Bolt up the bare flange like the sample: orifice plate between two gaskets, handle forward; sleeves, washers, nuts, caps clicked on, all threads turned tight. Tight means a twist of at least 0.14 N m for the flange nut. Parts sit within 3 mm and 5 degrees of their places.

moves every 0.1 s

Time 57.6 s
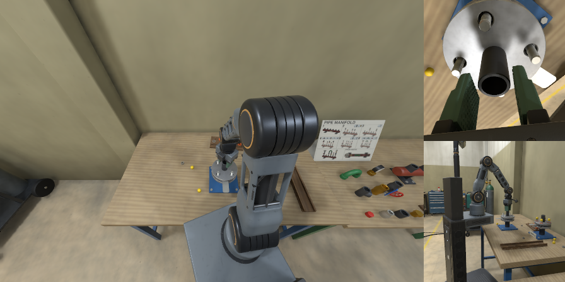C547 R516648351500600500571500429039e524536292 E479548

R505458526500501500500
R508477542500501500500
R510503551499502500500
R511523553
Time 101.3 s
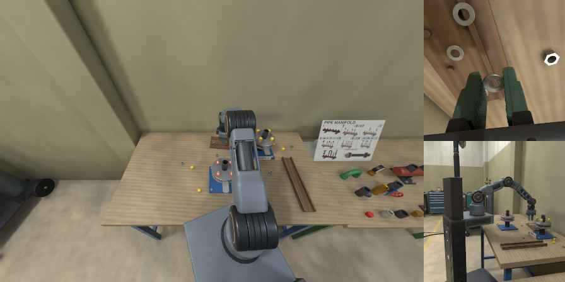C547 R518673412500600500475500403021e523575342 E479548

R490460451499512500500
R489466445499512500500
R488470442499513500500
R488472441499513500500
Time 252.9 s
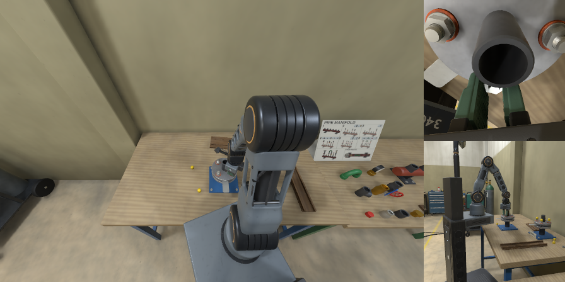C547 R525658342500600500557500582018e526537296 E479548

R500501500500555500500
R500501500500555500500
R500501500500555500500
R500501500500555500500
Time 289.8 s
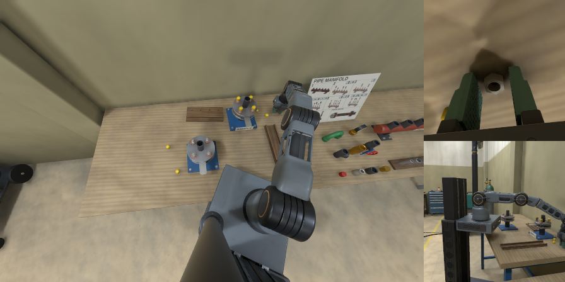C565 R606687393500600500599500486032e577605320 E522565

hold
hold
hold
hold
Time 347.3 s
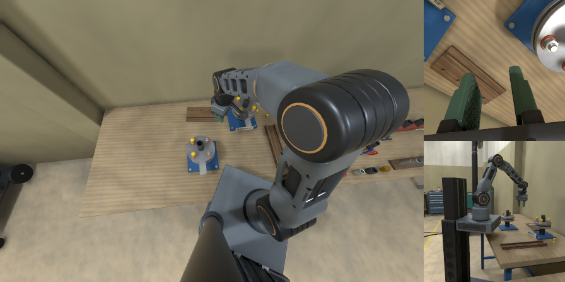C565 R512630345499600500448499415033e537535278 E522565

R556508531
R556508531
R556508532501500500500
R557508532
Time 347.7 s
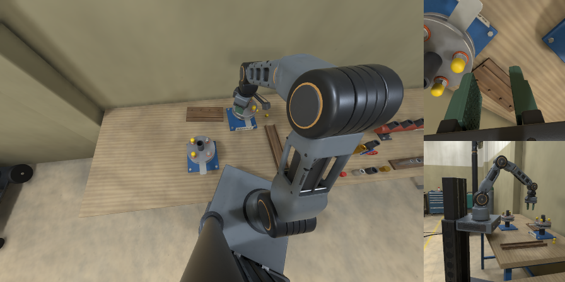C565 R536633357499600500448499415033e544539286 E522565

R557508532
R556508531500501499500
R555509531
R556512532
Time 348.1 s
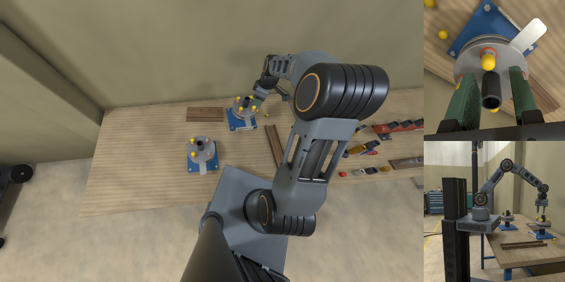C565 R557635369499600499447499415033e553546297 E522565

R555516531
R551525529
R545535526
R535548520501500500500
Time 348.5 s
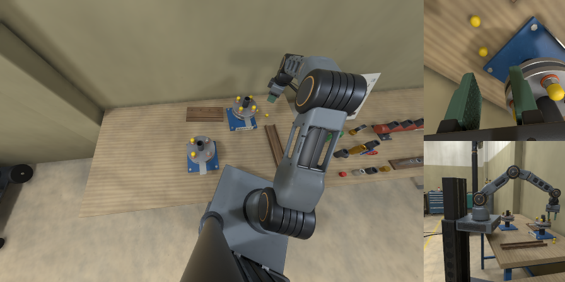C565 R581645382500600499447499415033e563559308 E522565

R523557513
R511559506501501499500
R503555502
R500543500
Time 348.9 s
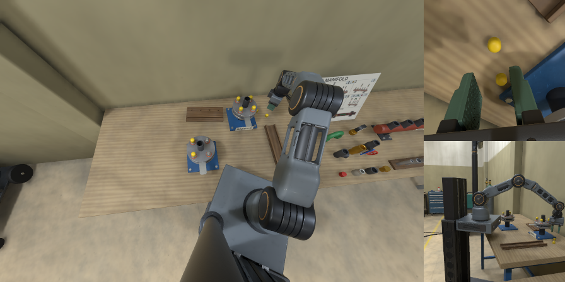C565 R587668386500600500446500416033e568574316 E522565

R500529500
R500516500
R500509500
hold
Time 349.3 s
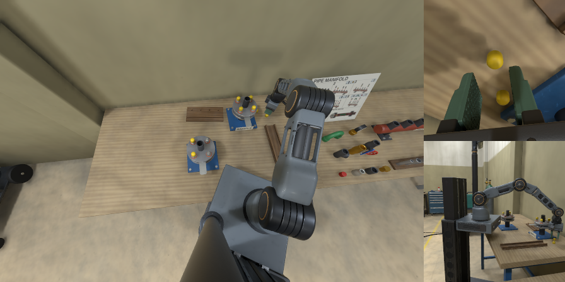C565 R587676386500600500446500416033e569579318 E522565

hold
hold
R501511499
R502521497
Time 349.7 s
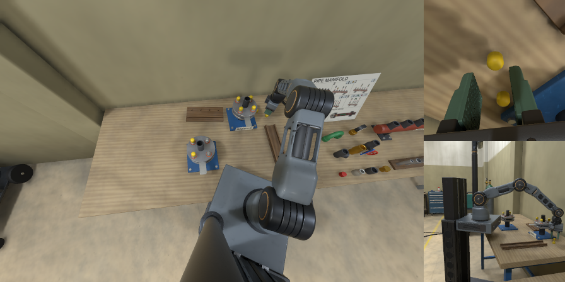C565 R587677386500600500446500416033e569581319 E522565

R502524497
R501519499
R500514500
R500508500
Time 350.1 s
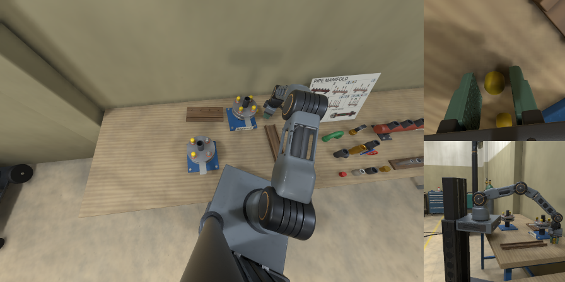C565 R588687385500600500446500416033e570586320 E522565

R500504500
hold
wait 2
R500499500500500500467
hold
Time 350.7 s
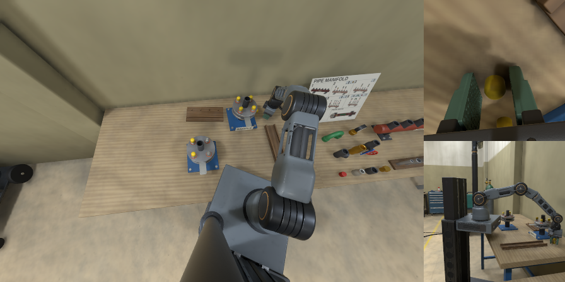C565 R588688385500600500446500416033e570587320 E522565

hold
hold
hold
hold
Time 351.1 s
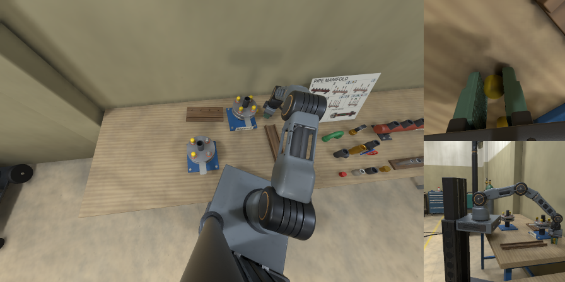C565 R588687385500600500446500416020e570587320 E522565

hold
hold
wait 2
R500486500
R500470500
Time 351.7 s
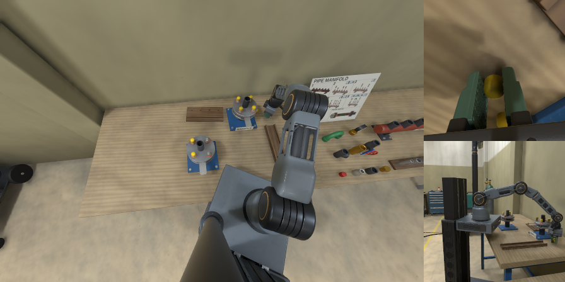C565 R588684385500600500446500416020e569585320 E522565

R500454500
R500445499
R498438499
R495438496
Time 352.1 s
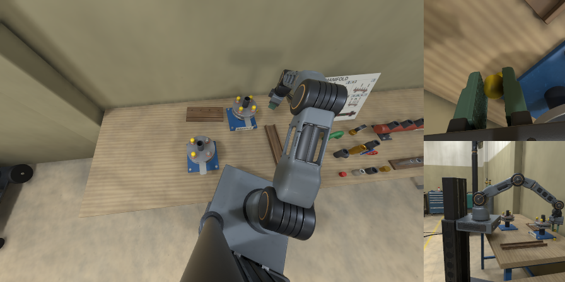C565 R587660385500600501446501416020e568571315 E522565

R484444487499499500500
R473452478
R462465469
R455479463
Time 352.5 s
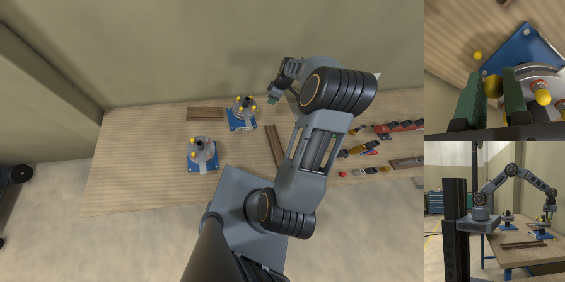C565 R575642374501600500447501415020e561553304 E522565

R451491460
R450498459
R450502458
R450503458
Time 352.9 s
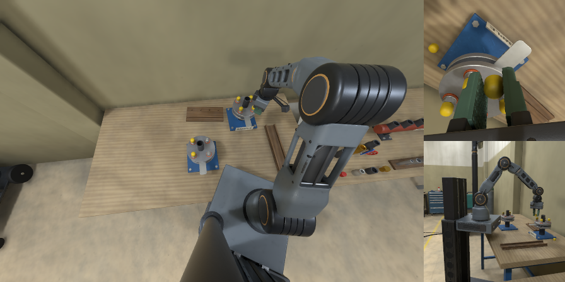C565 R554641357501600500447501415020e552541291 E522565

R450503459500499501500
R450503459
R450503458
R450503458499500500500
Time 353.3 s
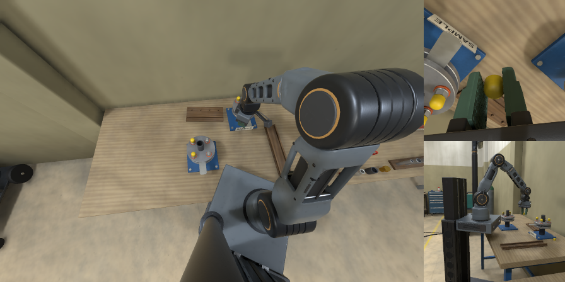C565 R533642340500600501448501415020e544535280 E522565

R450503459
R450503459
R450502458
R450503458
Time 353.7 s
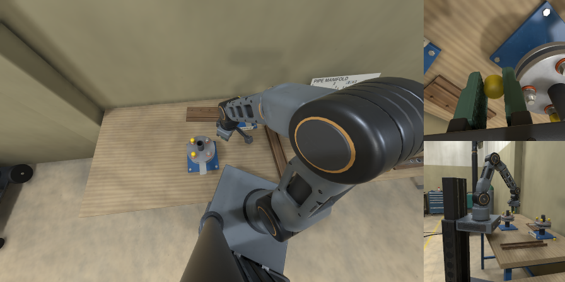C565 R512643322501600501448501415020e538532271 E522565

R452503461500499501500
R457504465
R468505474
R479506483
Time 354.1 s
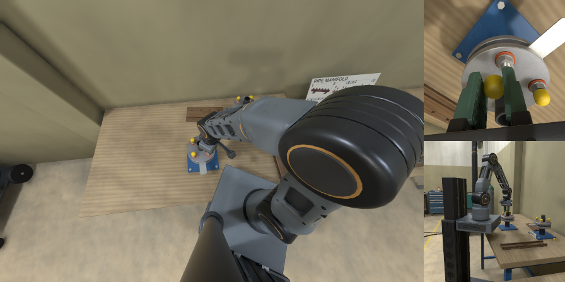C565 R498644310500600501449501414020e534532266 E522565

R489506492
R496506497499500500500
R499504499
hold
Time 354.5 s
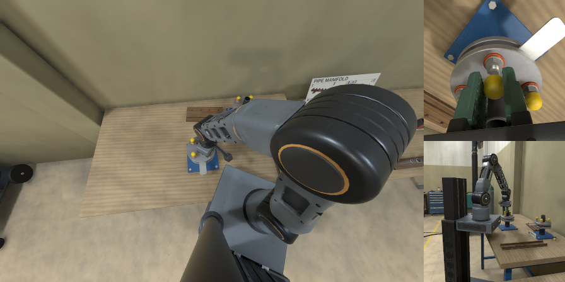C565 R495646308500600500449500414020e531532267 E522565

hold
hold
R500505501
R500509500
R500512500
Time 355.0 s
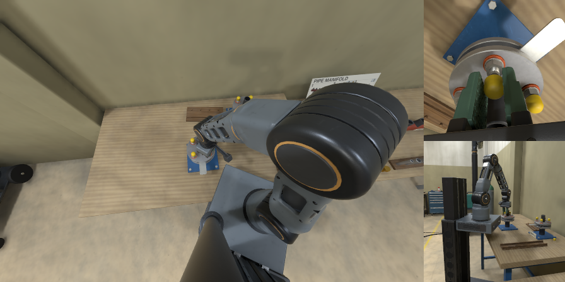C565 R495648308500600500449500414020e530533268 E522565

R500512500
R500511500
R500508500
R500506500
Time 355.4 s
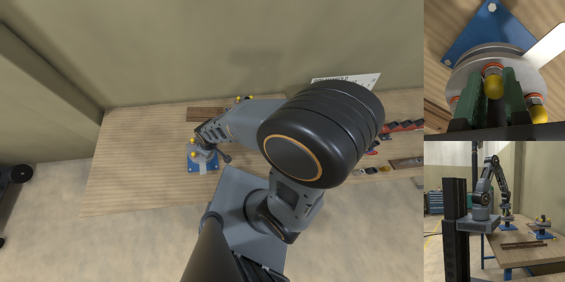C565 R494652308500600500449500414020e528534271 E522565

hold
hold
R500502500
R500499500
R500498500
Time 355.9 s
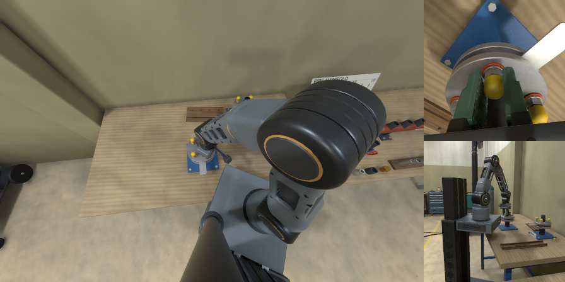C565 R495652308500600500449500414020e528534270 E522565

hold
hold
R500500500
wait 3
R500500500500500500513
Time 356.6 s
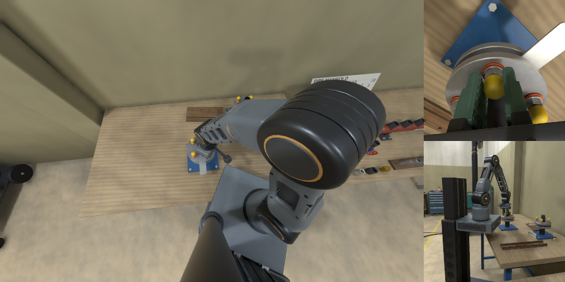C565 R495652308500600500449500414020e528534270 E522565

hold
hold
hold
hold
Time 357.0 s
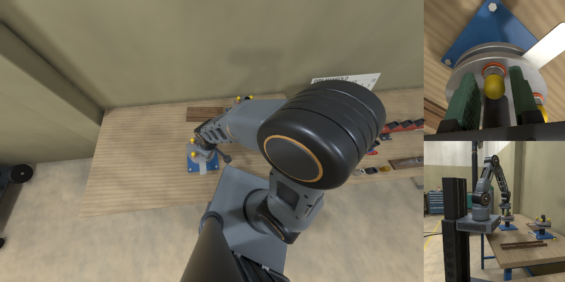C565 R495652308500600500449500414033e528534270 E522565

hold
R501494500
R501480501
R505467506500499500500
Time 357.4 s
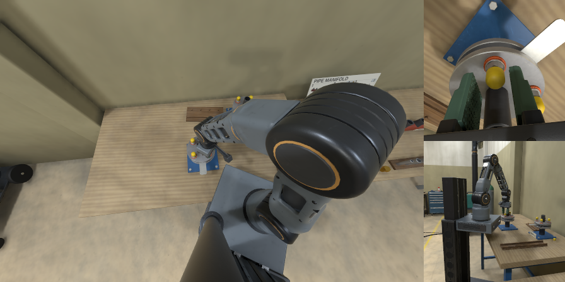C565 R495646308500600500449500414033e530533268 E522565

R515460517500497500500
R526462529500496500500
R535473539500496500500
R541485545500496500500
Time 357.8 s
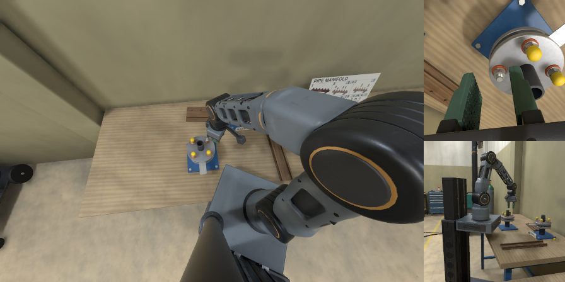C565 R505633319500600500453500412033e539530263 E522565

R544495547500496500500
R544500548500496500500
R545503548500497499500
R545503549500497499500
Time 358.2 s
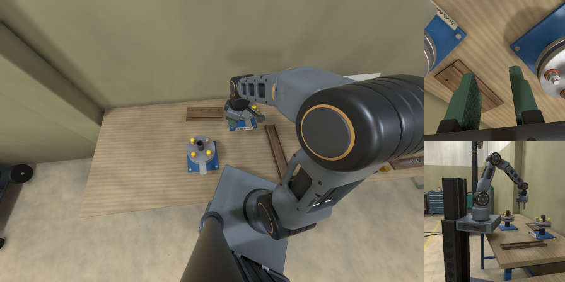C565 R526632341500600500458499409033e541533273 E522565

R545503549501496499500
R545504549501496500500
R545504548501496500500
R545504549500496500500
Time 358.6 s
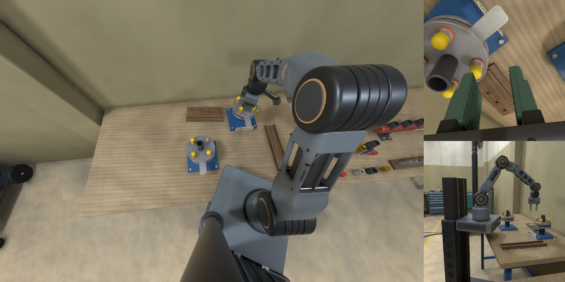C565 R544633361499600500463499407033e546539287 E522565

R545504549500496499500
R544507549501496499500
R544511548501496499500
R542519545501496500500
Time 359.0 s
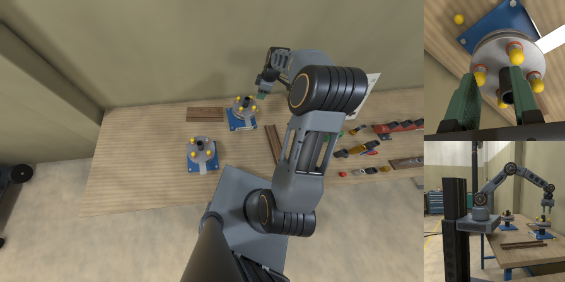C565 R563635381500600500468500405033e554551302 E522565

R538532541501496500500
R531544533500496500500
R520556522500496499500
R510562512501496499500
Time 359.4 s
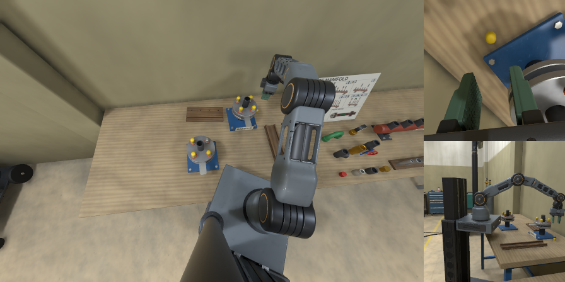C565 R574654393500600499474499403033e561570316 E522565

R503562504501497500500
R500555500501497500500
R499541500
R499525500
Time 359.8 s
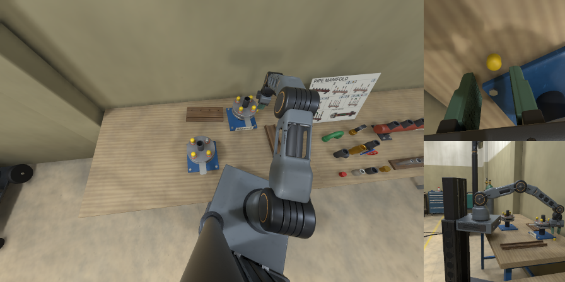C565 R575674394500600500477500403033e562583321 E522565

R500514500500499500500
R500507500
R500503500
hold
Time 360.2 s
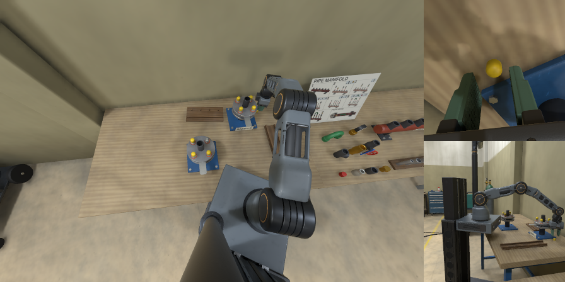C565 R575677394500600500478500402033e562585322 E522565

hold
hold
R499510501
R499520502
R499524501
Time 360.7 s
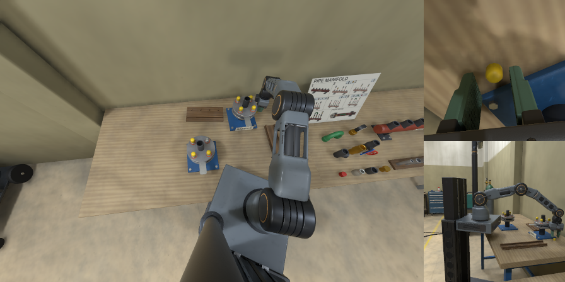C565 R574681394500600500478500402033e562589323 E522565

R499519500
R500513500
R500507501
R500504500
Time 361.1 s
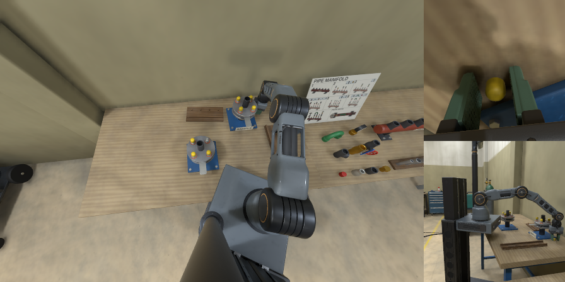C565 R574687395500600500478500402033e562593324 E522565

hold
hold
hold
R500499500500500500467
hold
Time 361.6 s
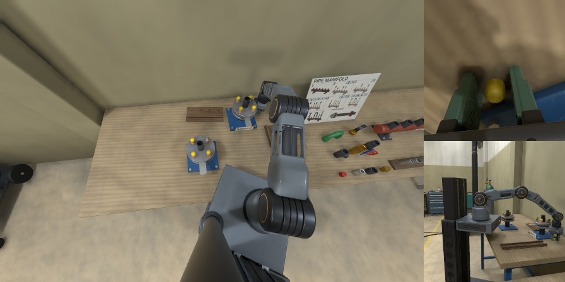C565 R574687395500600500478500402033e562593324 E522565

hold
hold
hold
hold
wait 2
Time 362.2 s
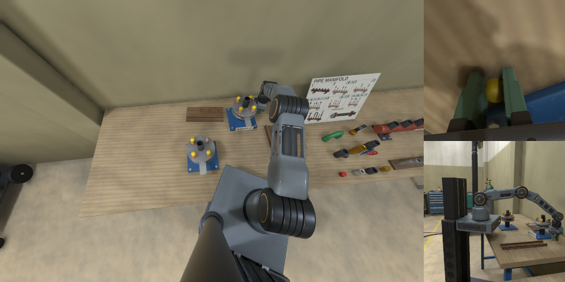C565 R574687395500600500478500402020e562593324 E522565

R500487500
R501472500
R501456500
R500447500
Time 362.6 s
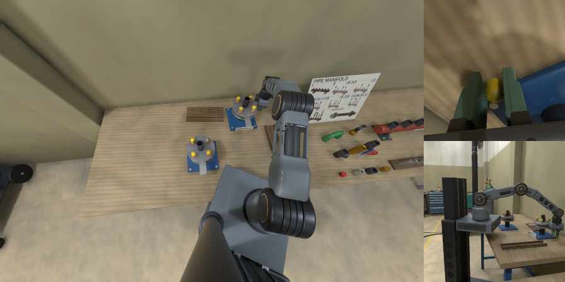C565 R574677395500600500478500402020e562586322 E522565

R500440500
R499438500
R497439498500499500500
R492441494500496500500
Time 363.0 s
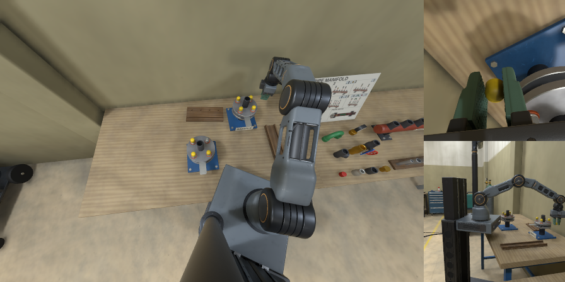C565 R574651394500600500478500402020e560571316 E522565

R481449484500492500500
R469460474500488500500
R460476466499487500500
R455490462499486500500
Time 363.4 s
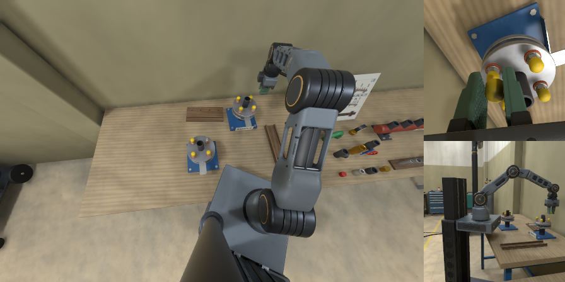C565 R562634384500600501493501400020e554554306 E522565

R453502460499486500500
R453507459500486500500
R453509459500486500500
R453510460499486501500
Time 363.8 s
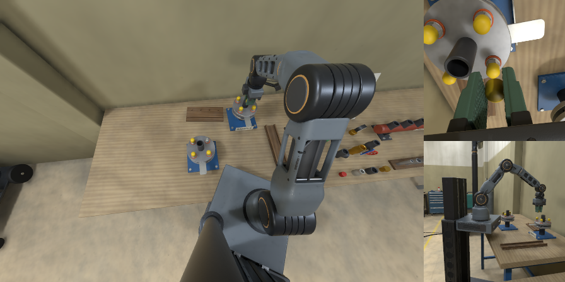C565 R545635370501600501511501401020e546544294 E522565

R453510460499487501500
R453510460500487500500
R453510460500486500500
R453510460499486501500
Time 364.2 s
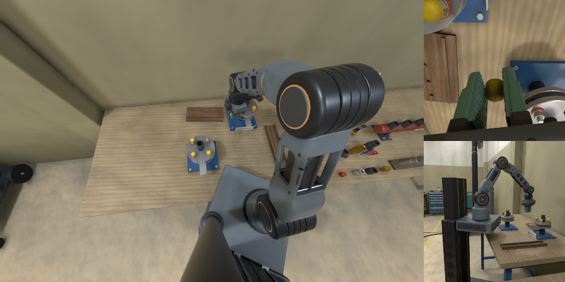C565 R522640351501600501534500406020e539539286 E522565

R453510460499486501500
R454509461500486500500
R456509464500487500500
R461508467500489501500
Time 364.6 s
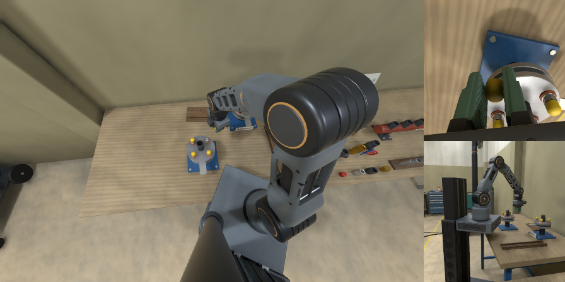C565 R503644334501600501552500414020e532537279 E522565

R471506476499492501500
R482504484499495501500
R490504492500497500500
R495503497
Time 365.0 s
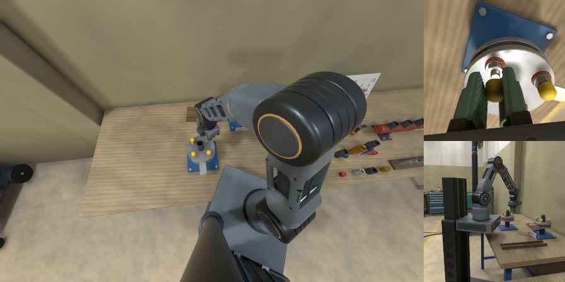C565 R494646327500600500559500420020e528537277 E522565

hold
hold
hold
R500505500
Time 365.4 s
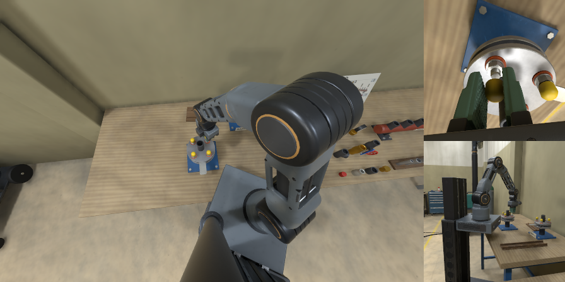C565 R494646327500600500560500420020e528537277 E522565

R501510500
R501512500
R500511500
R500511499
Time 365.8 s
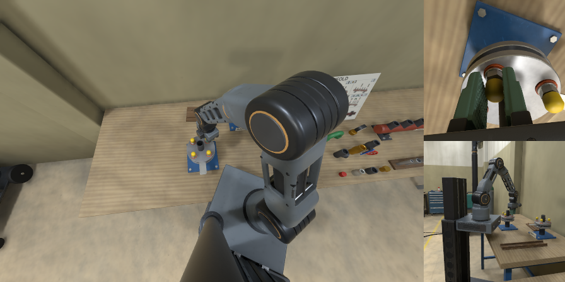C565 R494651326500600500559500420020e526538280 E522565

R500509500
R500506500
hold
hold
R500502500
